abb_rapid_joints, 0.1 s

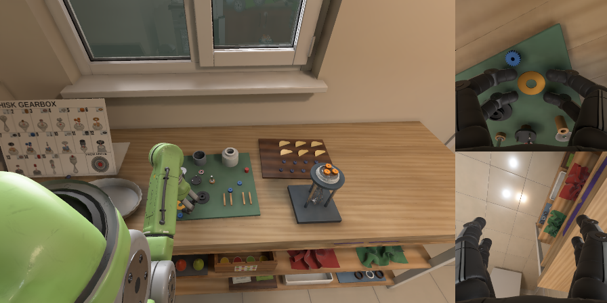R joints 30 1 96 20 108 161 28, 473 -425 185, 0 0 -100, 64 77 0, 126, tips 18 -74 147, 18 74 147, -18 74 147, -18 -74 147. L joints 31 -37 84 58 49 -132 -67, 382 377 9, 0 0 -100, -10 100 0, 36, tips 18 26 131, 18 -26 130, -18 -26 131, -18 26 131. Torso joints 694. Base. Head 28 46. Camera 104 37 702, 61 33 -72, 47 -88 0
T_ROB_R: MoveAbsJ [30.2,1.0,96.2,20.4,108.2,161.3,27.9], vmax, fine, tool0;
T_ROB_R: g_MoveTo 126.1;
T_ROB_R: Set_thumb [18.4,-73.8,146.7];
T_ROB_R: Set_index [18.4,73.7,146.7];
T_ROB_R: Set_middle [-18.4,73.7,146.7];
T_ROB_R: Set_ring [-18.4,-73.7,146.7];
T_ROB_L: MoveAbsJ [31.0,-37.3,84.3,57.7,48.6,-132.2,-66.8], vmax, fine, tool0;
T_ROB_L: g_MoveTo 35.9;
T_ROB_L: Set_thumb [18.5,26.1,130.8];
T_ROB_L: Set_index [18.4,-25.7,130.3];
T_ROB_L: Set_middle [-18.4,-25.9,130.8];
T_ROB_L: Set_ring [-18.4,26.0,130.8];
Set_torso [693.9];
Set_base [0.0,0.0,0.0];
Set_head [28.0,45.8];

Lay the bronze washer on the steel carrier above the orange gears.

T_ROB_L: MoveAbsJ [30.9,-36.9,83.8,57.6,48.3,-131.7,-67.0], vmax, fine, tool0;
T_ROB_L: g_MoveTo 36.3;
T_ROB_L: Set_thumb [18.5,26.4,130.1];
T_ROB_L: Set_index [18.4,-25.8,130.3];
T_ROB_L: Set_middle [-18.4,-25.6,130.7];
T_ROB_L: Set_ring [-18.4,25.6,130.6];
